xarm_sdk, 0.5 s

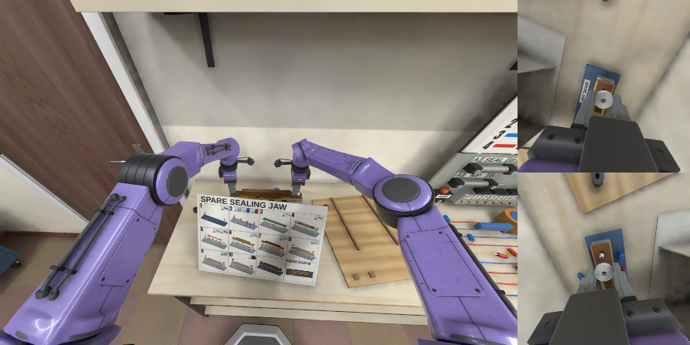R 649 -133 122, 0 0 -100, -100 2 0, 33. L 646 147 122, 0 0 -100, 99 13 0, 32. Base. Camera 133 4 707, 72 3 -69, 5 -100 0
right.set_servo_cartesian([648.6, -132.7, 121.8, -180.0, 0.1, -91.0])
right.set_gripper_position(296)
left.set_servo_cartesian([646.0, 146.7, 122.0, 179.9, -0.2, 97.4])
left.set_gripper_position(293)
base.move(0.0, 0.0, 0.0)

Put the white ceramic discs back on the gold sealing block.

right.set_servo_cartesian([648.1, -154.6, 122.3, -179.9, 0.1, -91.0])
right.set_gripper_position(213)
left.set_servo_cartesian([646.0, 146.5, 122.1, 179.9, -0.3, 97.4])
left.set_gripper_position(221)
